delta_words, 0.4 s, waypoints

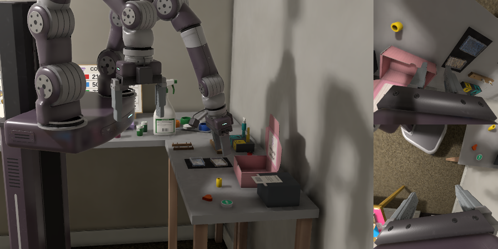R -107 281 1102, -1 100 0, 90 0 43, 94. L 125 497 1503, 21 96 17, -39 -8 92, 43. Base. Camera 1288, 0 27 96, 100 -1 0

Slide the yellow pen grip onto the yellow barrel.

R right 0 tipaway 0 L left 18 down 25 near 117 tipnear 8 cw 14 tipleft 13 B500500500
